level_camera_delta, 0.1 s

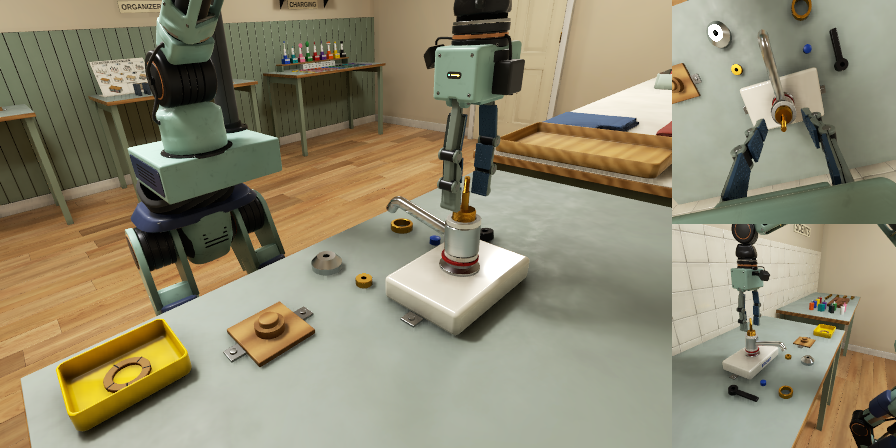R 170 205 509, 1 100 0, 76 0 65, 62. Base. Camera 374, -3 44 90, 100 6 0

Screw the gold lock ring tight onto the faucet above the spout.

R497459511500500500495
